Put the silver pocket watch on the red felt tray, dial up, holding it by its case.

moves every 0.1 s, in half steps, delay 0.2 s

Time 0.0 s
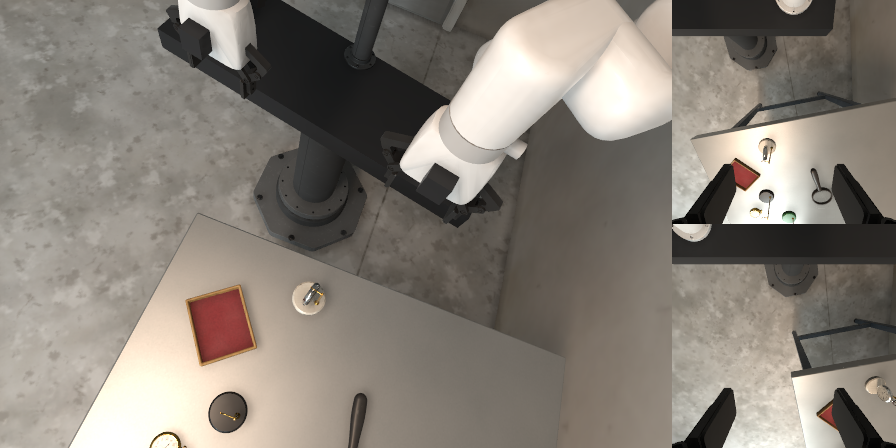C566 R477638364500600500586500449089e461576470 L552627312500600500586500449089e641589363

hold
R502500498500502498500
R505502493501506494500
R508506480504514489500
R512512467504522481500
R518518458506528476500
R519522453505530473500
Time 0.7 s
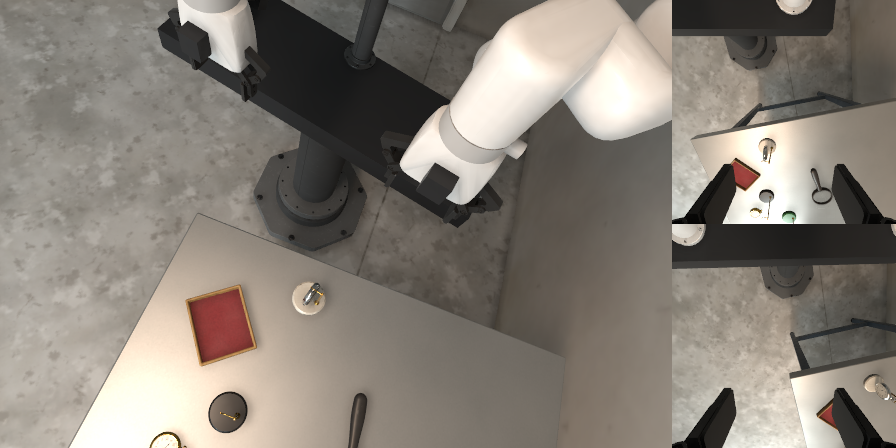C566 R478638362504600501584497445089e461576468 L552627312500600500586500449089e641589363

R522526447505530473500
R520528445505530473500
R523530440505530473500
R525534440505530473500
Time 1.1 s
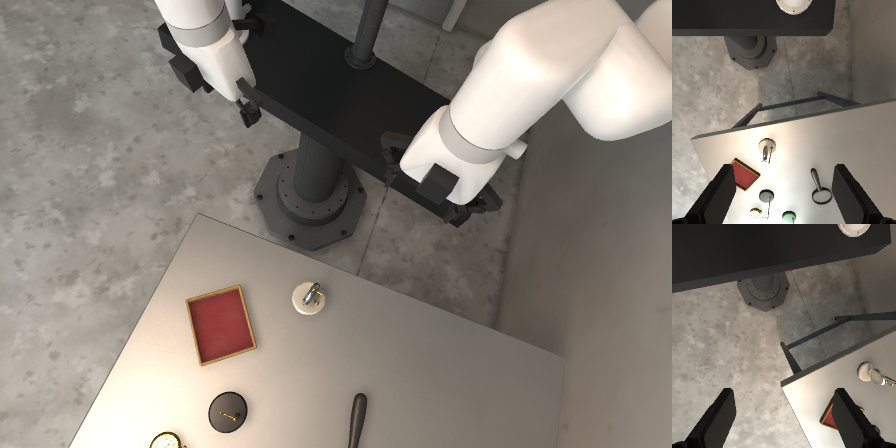C566 R482643353521598503570487429089e462576458 L552627312500600500586500449089e641589363

R522536437505532473500
R522538437504532471500
R524540434504532471500
R526542434504532471500
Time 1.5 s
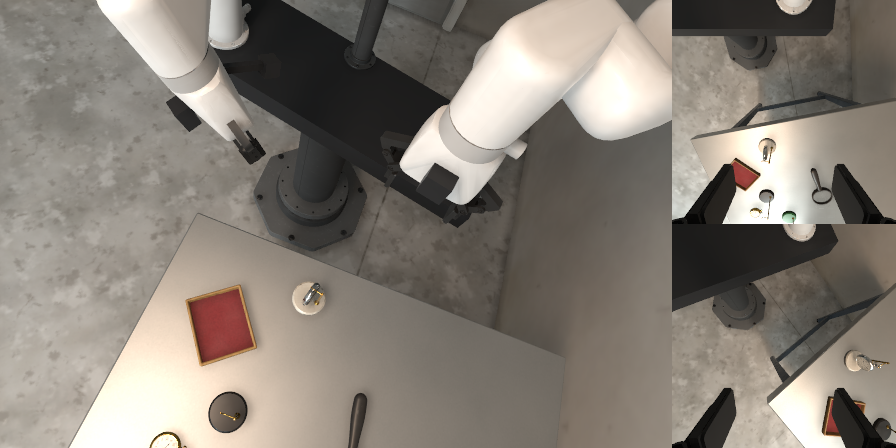C566 R487649341539592500550479416089e462579447 L552627312500600500586500449089e641589363

R526542434505530473500
R524542436505530473500
R524542436505532473500
R526544438505532473500
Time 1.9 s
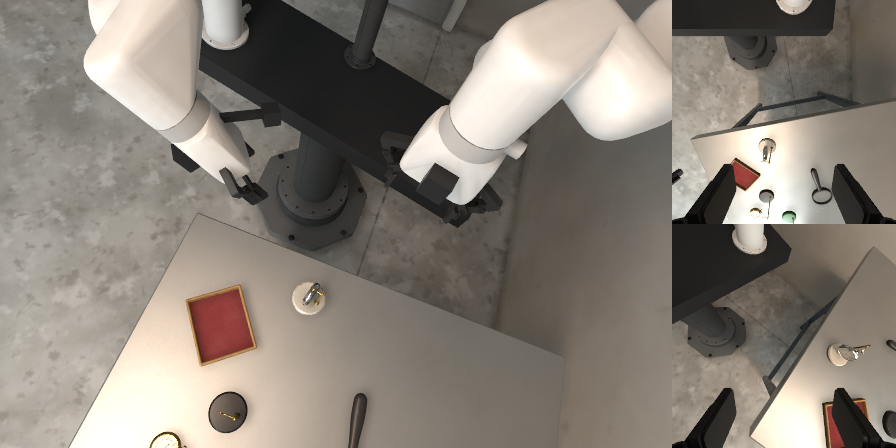C566 R492657328555583494526476406089e462583436 L552627312500600500586500449089e641589363

R527542440503532473500
R525542440503532473500
R524542446503532473500
R526540446504532471500
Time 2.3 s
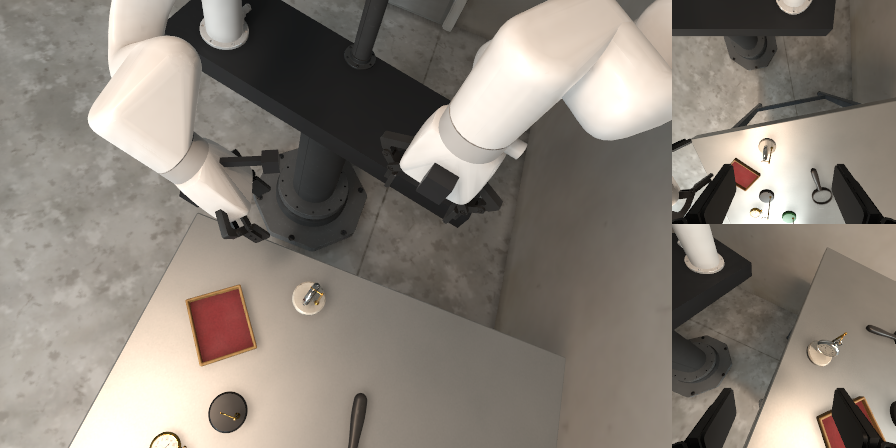C566 R497665317566574485504477403089e462588426 L552627312500600500586500449089e641589363

R525538452504532471500
R524538455505532473500
R523536461503532473500
R526532464503532473500
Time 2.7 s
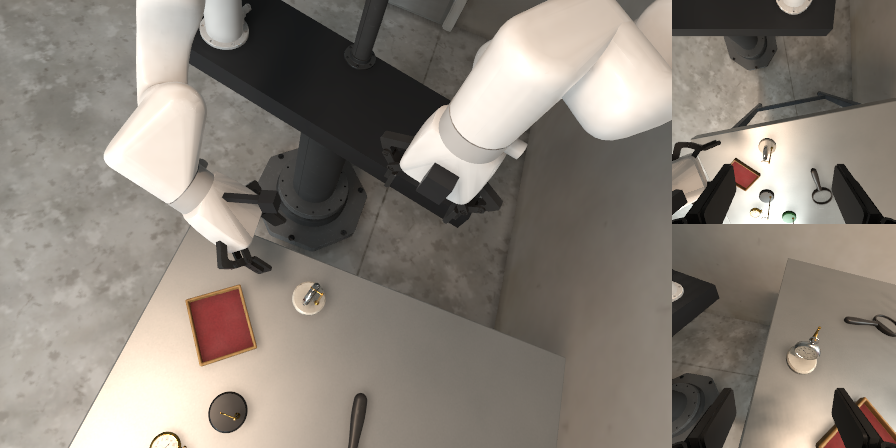C566 R502673306575561473479483404089e462594419 L552627312500600500586500449089e641589363

R519528472503530475500
R516522478504524479500e506514487
R512516487503518483500
R511510494502512489500
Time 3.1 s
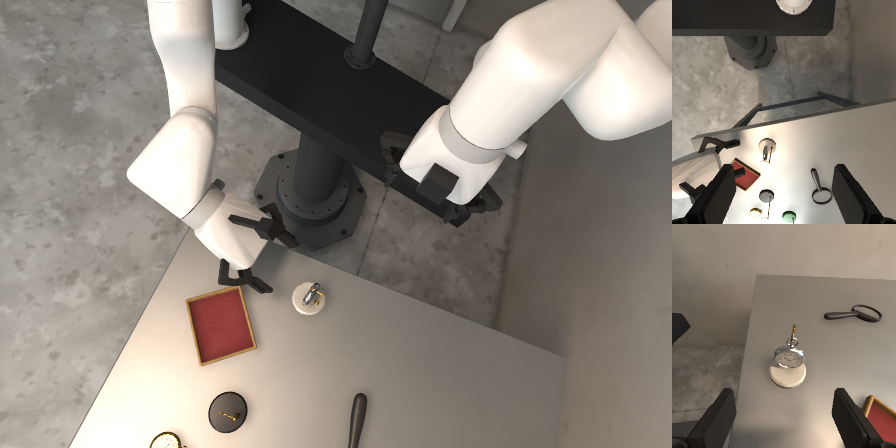C566 R507681297577547457454494411089e461599414 L552627312500600500586500449089e641589363

R505504497501508494500
R502502498500504498500
hold
hold
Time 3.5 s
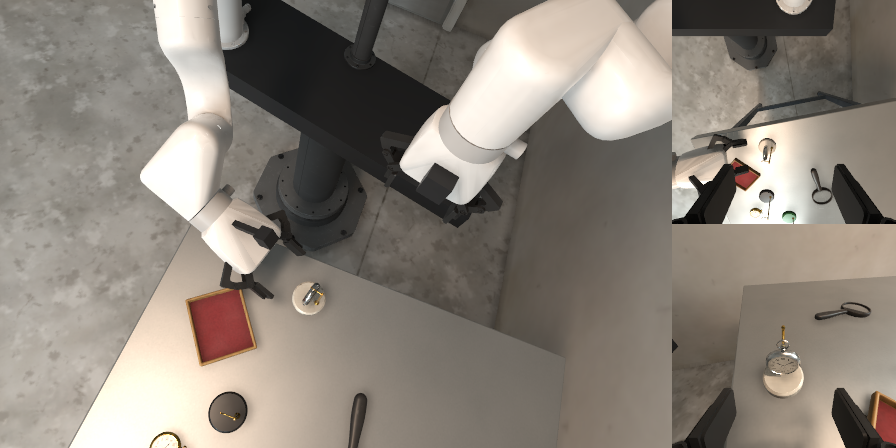C566 R508683296577541450446500416089e462601412 L552627312500600500586500449089e641589363

R502500500500500500494
R507502496
R515508491500500500482
R527516484
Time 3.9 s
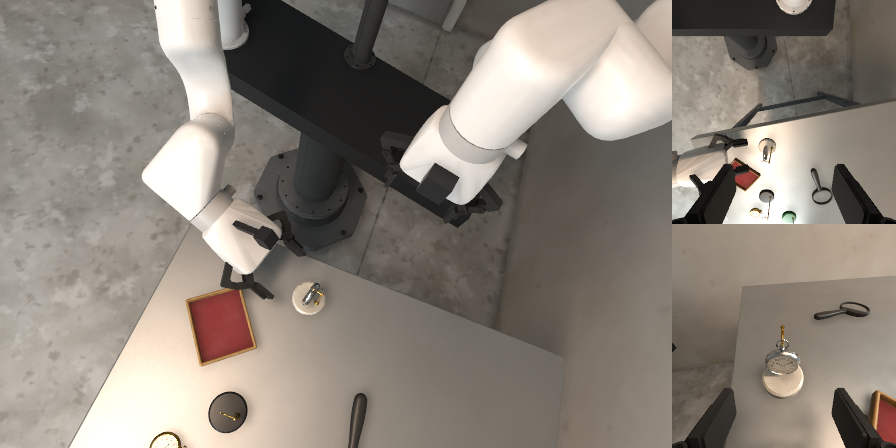C566 R509683295576541450445500417088e462601412 L552627312500600500586500449089e641589363

R537520479500502500487
R537518479
R529514482500502500497
R514510487
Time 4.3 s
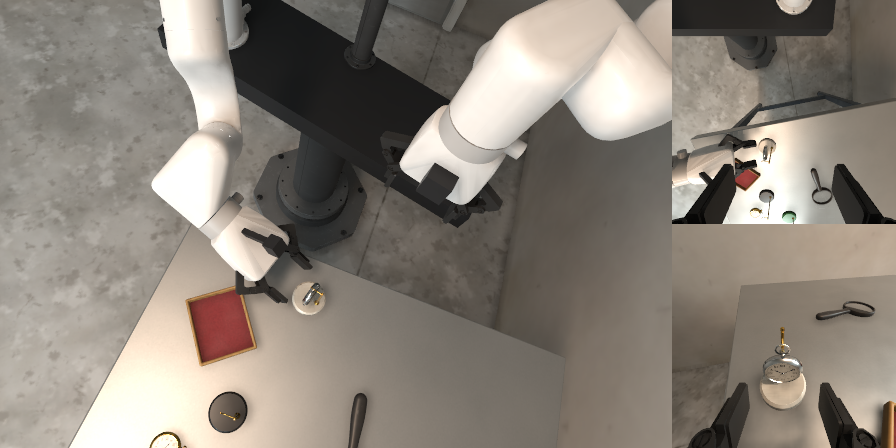C566 R513686293576541449445500417063e464604410 L552627312500600500586500449089e641589363

R511506492
R507504496
hold
hold
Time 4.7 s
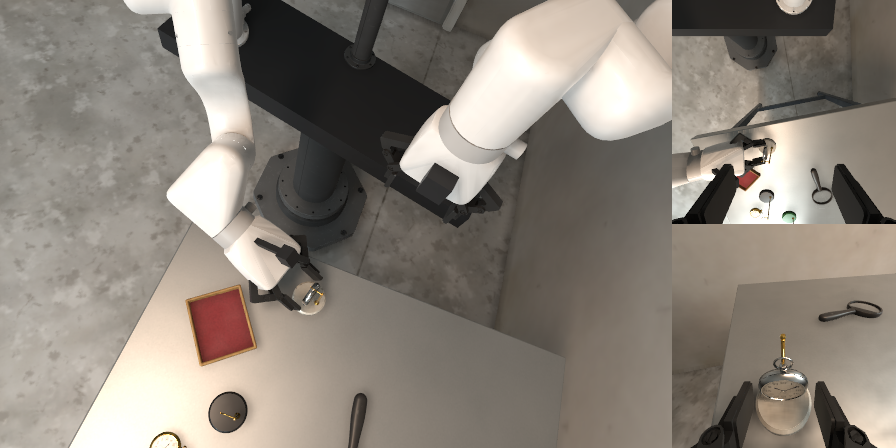C566 R518688290576541449444500417060e466607407 L552627312500600500586500449089e640589363

R500500500500500500475
hold
hold
hold
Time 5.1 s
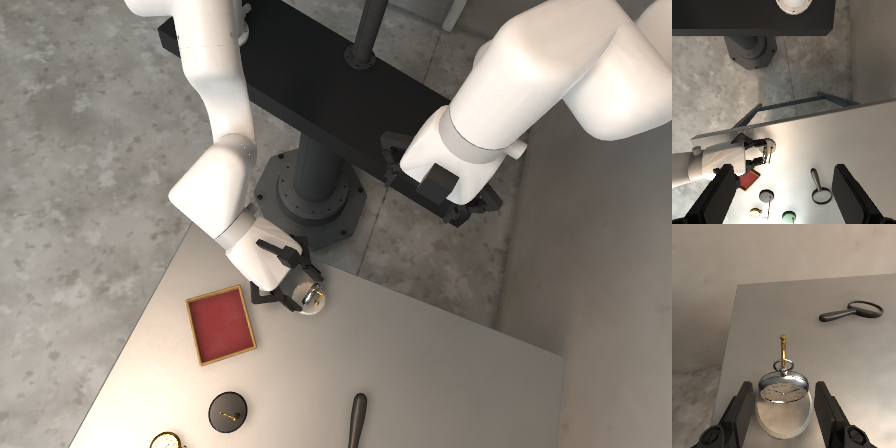C566 R518688290576541449444500417060e466608407 L552627312500600500586500449089e641589363

hold
hold
R498498500
R496496501
R495494503
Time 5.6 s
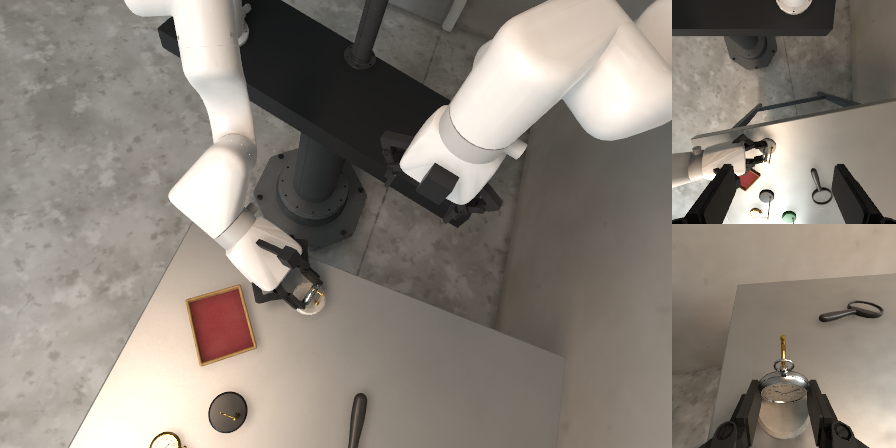C566 R518688290576541449444500417046e466608407 L552627312500600500586500449089e641589363

R495494503
R493494505
R489494508
R486490511
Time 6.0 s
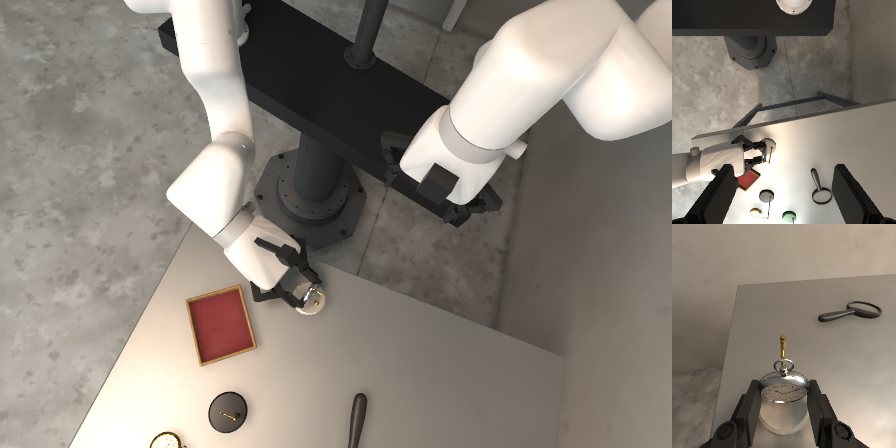C566 R517687290576541449444500417046e465607408 L552627312500600500586500449089e641589363

R484488511500498502500
R485488509497494507500
R485492507496490513500
R483494505496484521500
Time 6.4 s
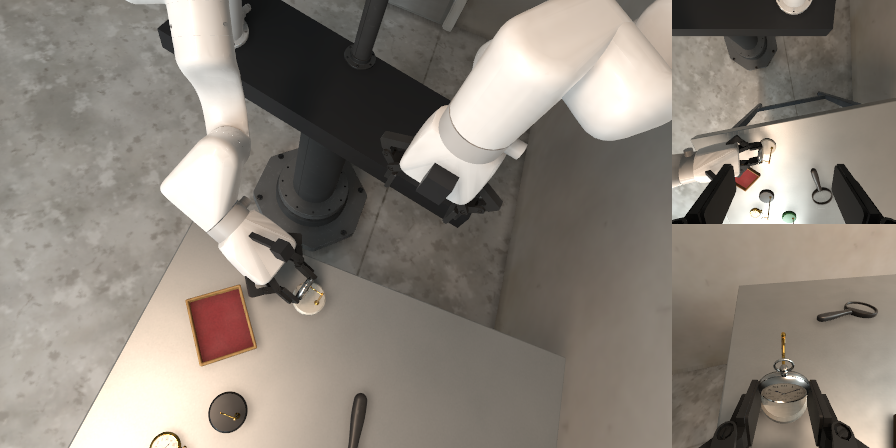C566 R515686292576541449444500417046e464604409 L552627312500600500586500449089e641589363

R481490506493478526500
R476486503492474530500
R472492503492474532500
R474492501492476530500
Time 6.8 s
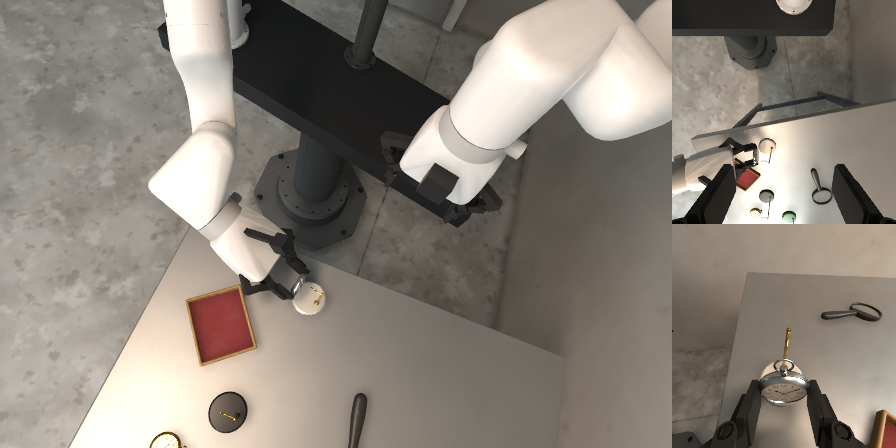C566 R511684293575549455454490412046e465603411 L552627312500600500586500449089e641589363

R475492499492476530500
R473494495492476530500
R470496492492476532500
R472498491492474532500
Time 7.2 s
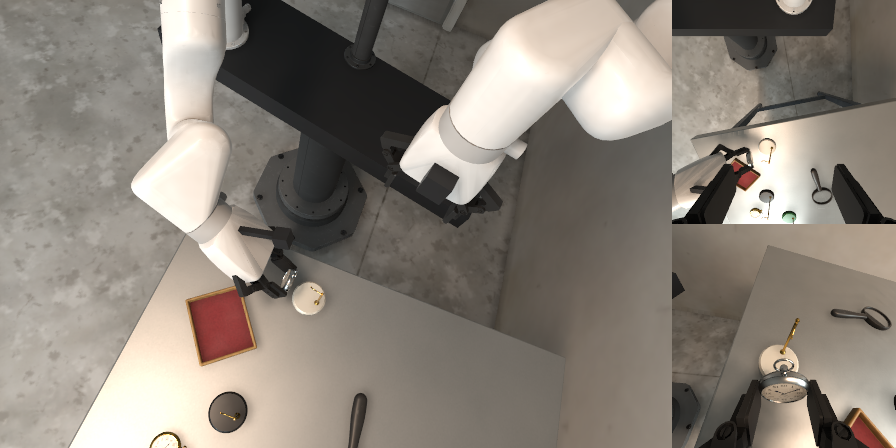C566 R506682293570562464474476407046e466602411 L552627312500600500586500449089e641589363

R476496491492474532500
R473496489492476530500
R471498487492476530500
R473500485492476530500
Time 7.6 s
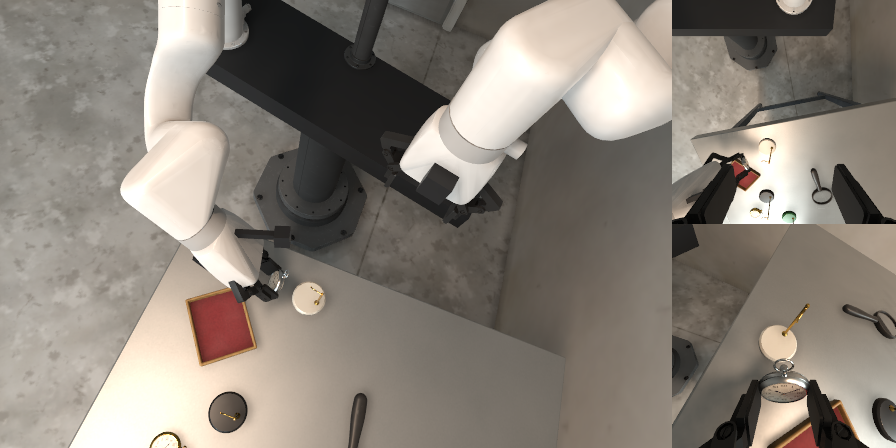C566 R501682292562573471494468406046e467604410 L552627312500600500586500449089e640589363

R473500485492476532500
R472500483492476532500
R475502485492476532500
R476504482492476530500
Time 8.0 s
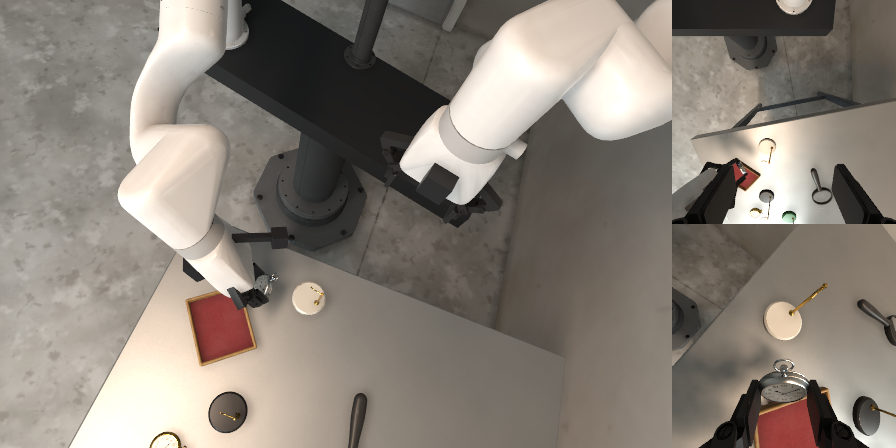C566 R495681289548585476520463409046e469608407 L552627312500600500586500449089e640589363

R476502480492476530500
R476504480492474530500
R480506482492474530500
R480506480490476533500
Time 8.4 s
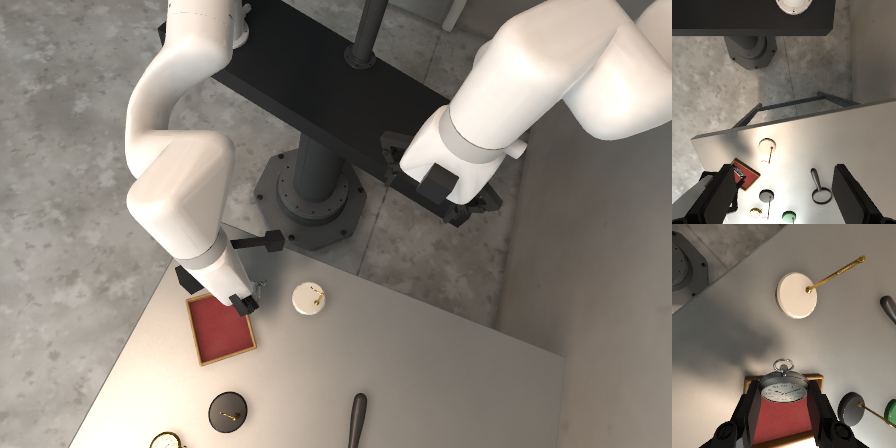C566 R490682285532592477543464417046e470612405 L552627312500600500586500449089e640589363

R477506478490476533500
R482508479492476532500
R484508479492476530500
R486510480492476530500
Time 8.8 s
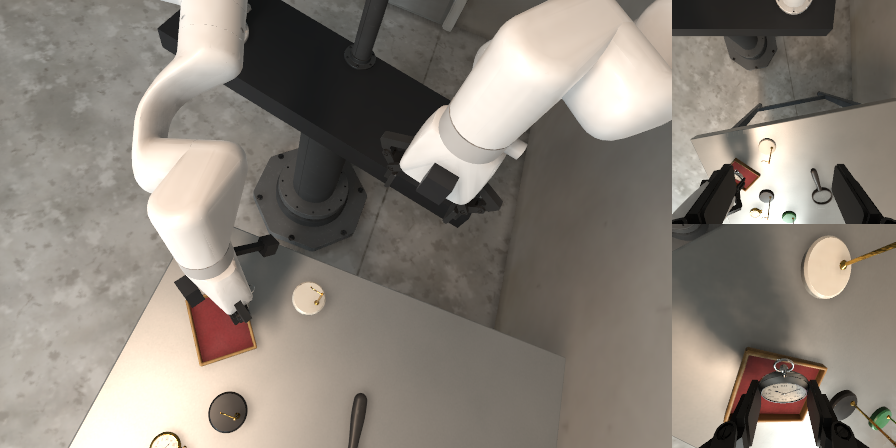C566 R485683281516596476564471429046e473617402 L552627312500600500586500449089e640589363

R484510479490476531500
R488510480490476533500
R490512482492476532500e526516499
R493510483493478528500
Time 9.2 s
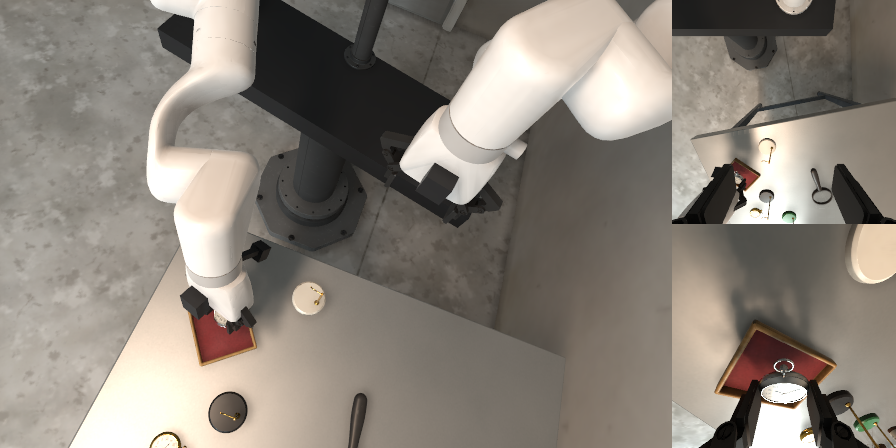C566 R482685277500596471580483443046e475621401 L552627312500600500586500449089e640589363

R495510487494482522500
R494506491495488515500
R499504494496492511500
hold
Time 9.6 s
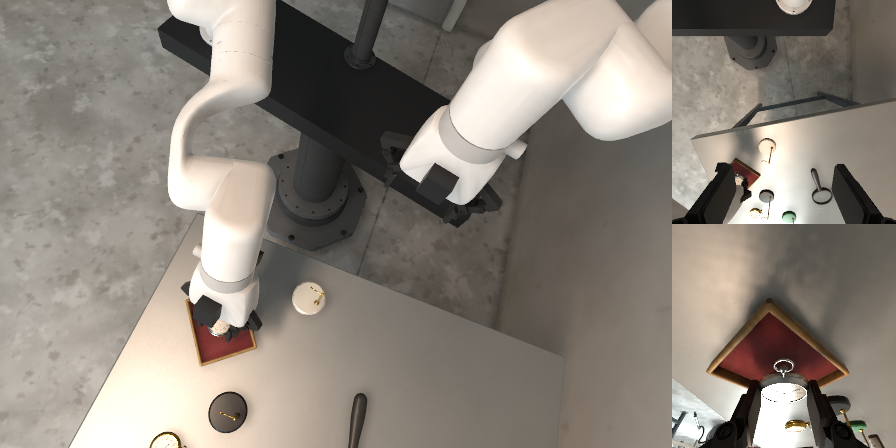C566 R480687273487593465590497456046e479624401 L552627312500600500586500449089e640589363

hold
hold
hold
hold
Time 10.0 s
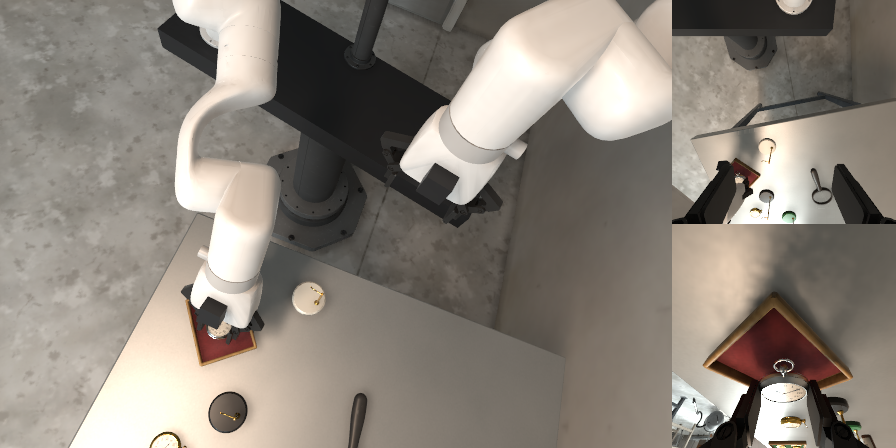C566 R481688273484591463592500460046e480624401 L552627312500600500586500449089e641589363

R500502500
R500506502500500498500
R501510504
R501510504500500498500
R502508502500500498500
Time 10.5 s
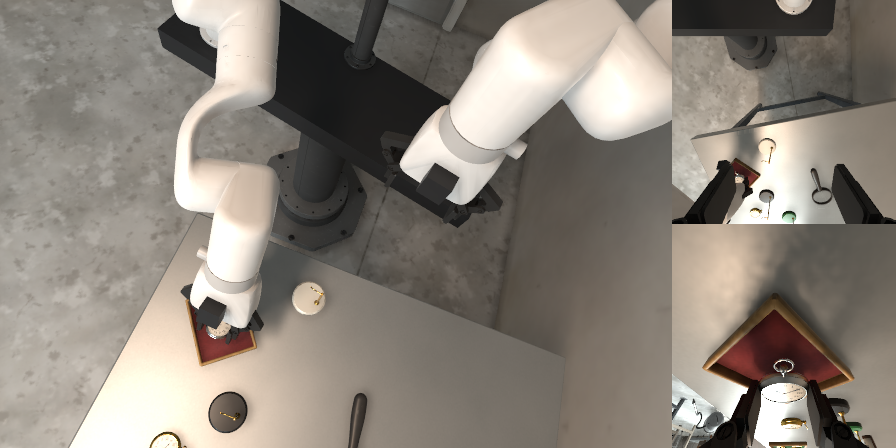C566 R480688273484592463592500460046e480624401 L552627312500600500586500449089e641589363

R500510502
R498512500
R500510500
R502508500
